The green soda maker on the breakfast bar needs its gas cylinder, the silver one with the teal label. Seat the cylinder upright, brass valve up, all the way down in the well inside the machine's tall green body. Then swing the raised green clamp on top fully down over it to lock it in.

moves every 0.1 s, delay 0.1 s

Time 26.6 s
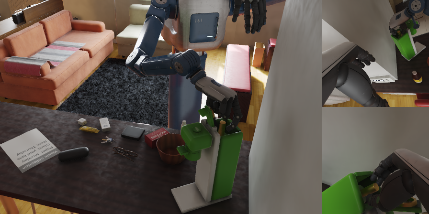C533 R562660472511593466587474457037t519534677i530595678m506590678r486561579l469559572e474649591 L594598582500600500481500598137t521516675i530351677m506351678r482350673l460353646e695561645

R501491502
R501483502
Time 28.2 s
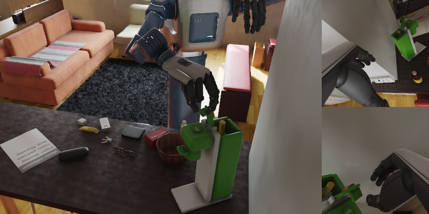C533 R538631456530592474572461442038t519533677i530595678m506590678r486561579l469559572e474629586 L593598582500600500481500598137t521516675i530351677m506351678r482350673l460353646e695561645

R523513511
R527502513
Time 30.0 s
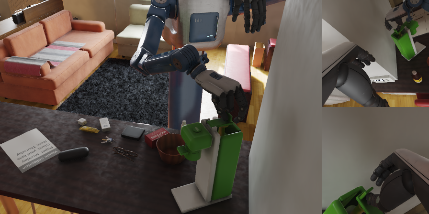C533 R568647468529592473571460442034t520537675i530595678m506590678r486561579l469559572e480647589 L594598583500600500481500598137t521516675i530351677m506351678r482350673l460353646e695561645

R499506500t502499502i503504500m503509500r500497510l501497509
R497502501500500500500t503497502i503508500m503513500
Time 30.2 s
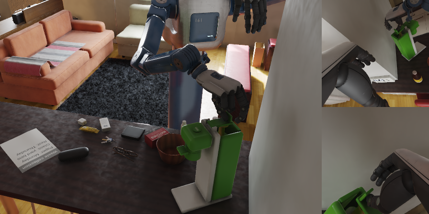C533 R568647468529592473571460442038t519533675i530595678m506590678r486561579l469559572e480647589 L594598582500600500481500598137t521516675i530351677m506351678r482350673l460353646e695561645

R496494501t503492503i503510500m502514500r500498508
R494480500t502485502i501510500m500512500r500500503l500500502e502485495
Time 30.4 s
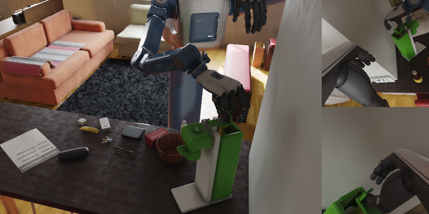C533 R568647468529592474571461442042t520535676i533599678m509598678r486558587l470556579e480647589 L594598582500600500481500598137t521516675i530351677m506351678r482350673l460353646e695561644

R492465501t501482501i500510500m500511500r500500503l500500502
R485456505t500489499i500511500m500511500r500500503l500500502
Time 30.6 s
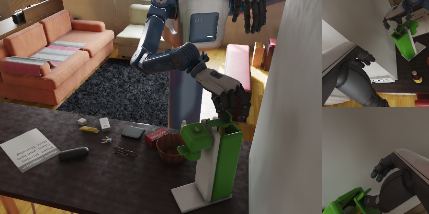C533 R567644467529592474571461442058t522526678i534606678m509606678r486558590l469556581e479645588 L593598582500600500481500598137t521516675i530351677m506351678r482350673l460353646e694561644

R480455510t499492499i500511500m500510500l501500502
R474456512r500499502
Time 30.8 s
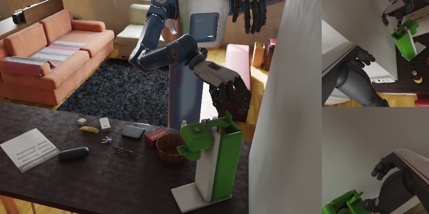C533 R564636467529592474571461442075t522517677i534613678m509613678r486558592l469556583e477640587 L594598582500600500481500598137t521516675i530351677m506351678r482350673l460353646e694561645

R472460512t499498500l501499501
R472464510l500499501
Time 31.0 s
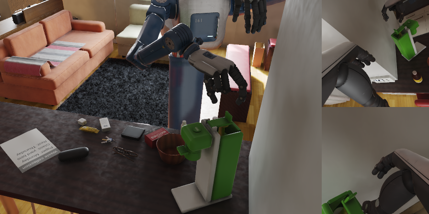C533 R558626470529592473571460442084t522514677i534619678m509619678r486558593l470556584e474637587 L594598582500600500481500598137t521516675i530351677m506351678r482350673l460353646e695560645

R476469509
R484478507
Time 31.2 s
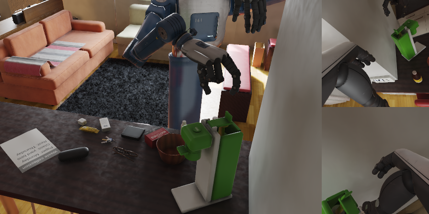C533 R552618472529592473571460442085t521513677i534620678m509619678r486557594l470555584e470633587 L594598583500600500481500598137t521516675i530351677m506351678r482350673l460353646e695561645

R491486505
R497493503
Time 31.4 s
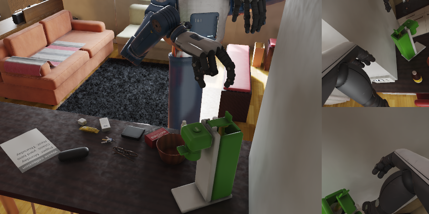C533 R548613473529592473571460442085t521513677i534620678m509619678r486557594l469555584e468631587 L593598582500600500481500598137t521516675i530351677m506351678r482350673l460353646e695561645

hold
hold
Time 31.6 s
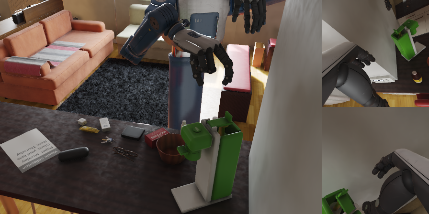C533 R547612473530592473571460442085t521513677i534620678m509619678r486557594l469555584e468630587 L593598582500600500481500598137t521516675i530351677m506351678r482350673l460353646e695561645

hold
hold
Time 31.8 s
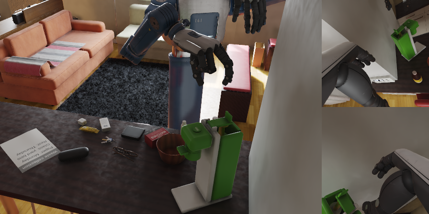C533 R547612473529592473571460442085t521513677i534620678m509619678r486557594l469555584e468630587 L594598582500600500481500598137t521516675i530351677m506351678r482350673l460353646e695561645

hold
hold
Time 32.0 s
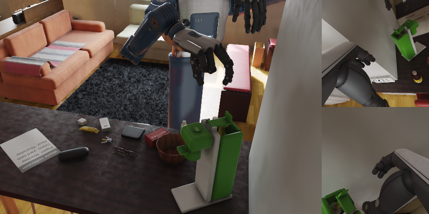C533 R547612473529592473571460442085t521513677i534620678m509619678r486557594l469555584e468630587 L594598582500600500481500598137t521516675i530351677m506351678r482350673l460353646e695561645

R501499502
R501499502
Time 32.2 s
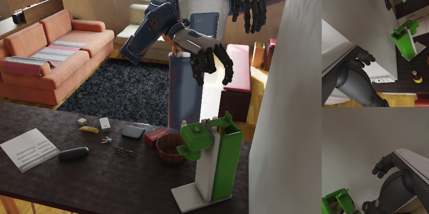C533 R547612473529592473571460442085t521513677i534620678m509619678r486557594l469555584e468630587 L593598582500600500481500598137t521516675i530351677m506351678r482350673l460353646e695561645

R501499502
hold
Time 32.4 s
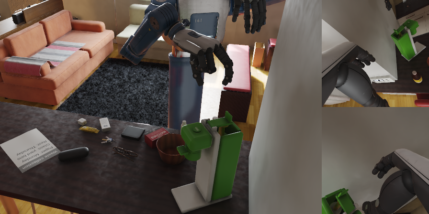C533 R547612473529592473571460442085t521513677i534620678m509619678r486557594l469555584e468630587 L593598582500600500481500598137t521516675i530351677m506351678r482350673l460353646e695561645

hold
hold
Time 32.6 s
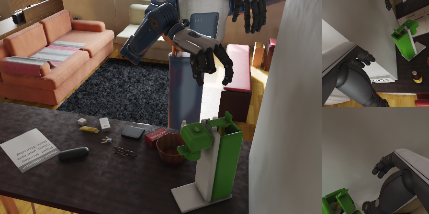C533 R547612473529592473571460442085t521513677i534620678m509619678r486557594l469555584e468630587 L593598582500600500481500598137t521516675i530351677m506351678r482350673l460353646e695561645

done
